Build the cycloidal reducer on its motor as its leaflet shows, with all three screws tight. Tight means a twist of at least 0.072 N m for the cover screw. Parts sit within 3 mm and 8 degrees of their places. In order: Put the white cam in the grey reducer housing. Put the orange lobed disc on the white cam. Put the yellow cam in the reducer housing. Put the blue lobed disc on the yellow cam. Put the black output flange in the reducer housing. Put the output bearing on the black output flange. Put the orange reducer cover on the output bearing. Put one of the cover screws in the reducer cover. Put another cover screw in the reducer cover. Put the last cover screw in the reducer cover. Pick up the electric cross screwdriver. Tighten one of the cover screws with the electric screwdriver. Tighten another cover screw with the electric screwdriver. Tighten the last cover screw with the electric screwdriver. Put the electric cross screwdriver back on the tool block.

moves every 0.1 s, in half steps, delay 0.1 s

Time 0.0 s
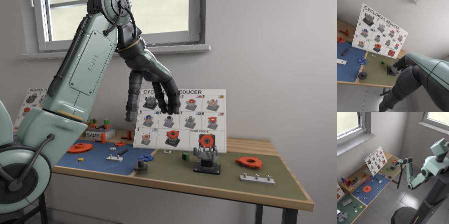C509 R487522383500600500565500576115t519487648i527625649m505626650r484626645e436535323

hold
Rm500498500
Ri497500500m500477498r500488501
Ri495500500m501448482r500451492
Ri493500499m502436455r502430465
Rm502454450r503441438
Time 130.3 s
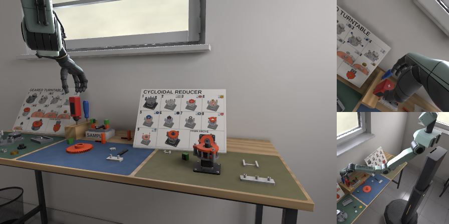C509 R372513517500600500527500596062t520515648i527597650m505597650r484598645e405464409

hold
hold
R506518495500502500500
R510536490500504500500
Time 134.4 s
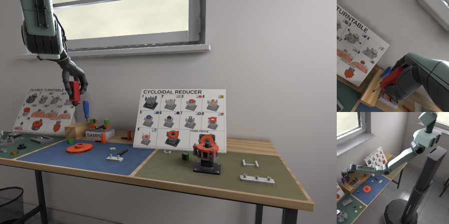C509 R376512514500600501531499595036t520528648i528582650m505584650r484577645e407468406

R580466453498508501500
R594486445500508500500
R599496444499508498500
R597500446497508500500
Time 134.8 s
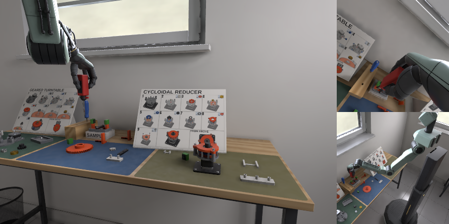C509 R395507503499600501536499593036t520528648i528582650m505584650r484577645e417478396

R597500446497508500500t504535489
R597500446499508498500
R599500444499508498500
R597500443499510498500
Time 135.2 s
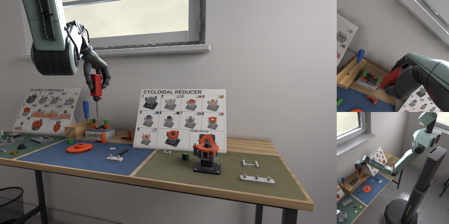C509 R416507492499600501542500591036t520528649i528582650m505584650r484577645e426485385

R596500444499510498500
R597500446499508498500
R597500446497508500500
R596500444497508500500
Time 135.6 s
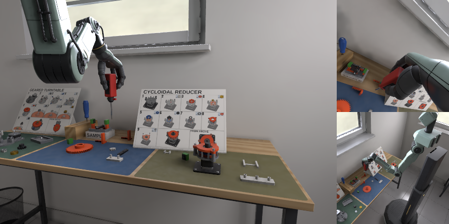C509 R437507480499600500547500588036t520528649i528582650m505584650r484577645e434490375

R599498444499508498500
R597498446499508498500
R595498447499508498500
R594498445499508498500
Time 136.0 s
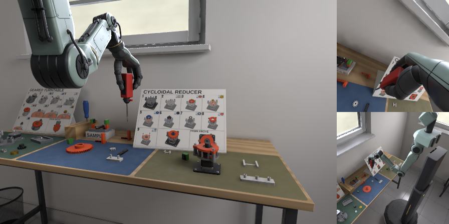C509 R459507468499600500552500585036t520528649i528582650m505584650r484577645e439492366

R594498445499510498500
R594498445499510498500
R594500445499508498500
R595498447499508498500
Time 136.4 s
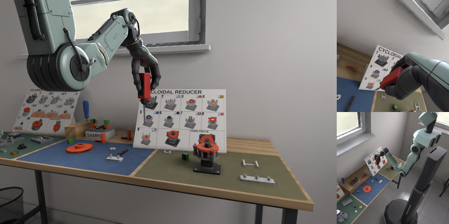C509 R480507456499600500558500582036t520528649i528582650m505584650r484577645e442493359

R595498447499508498500t505535489
R594498445499508498500
R594498445499508498500
R594498445500510497500
